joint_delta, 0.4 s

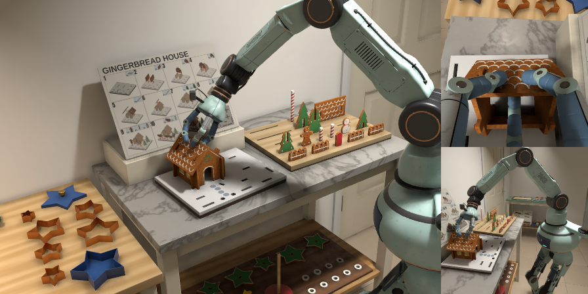R joints 15 34 92 62 47 9, 616 0 1006, 41 54 -73, 47 -82 -34, 23, tips 0 -20 147, 17 9 147, -17 10 147. Torso joints 289. Camera 101 1226 1628, 30 -85 -44, -95 -31 -5

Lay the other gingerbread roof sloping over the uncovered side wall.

R561435552488544503499t500501500i500500500m500500500
